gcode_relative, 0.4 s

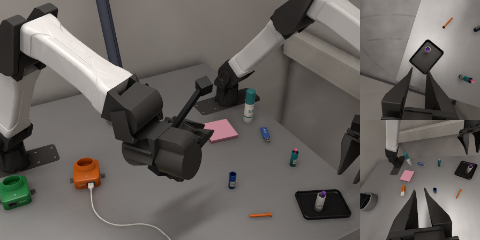R 348 56 1022, -34 76 -56, 93 35 -9, 21. L 507 306 928, 15 -42 -90, -99 -11 -11, 34. Camera 882 -270 1495, -72 37 -58, 45 89 -1

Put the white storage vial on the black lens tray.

M2
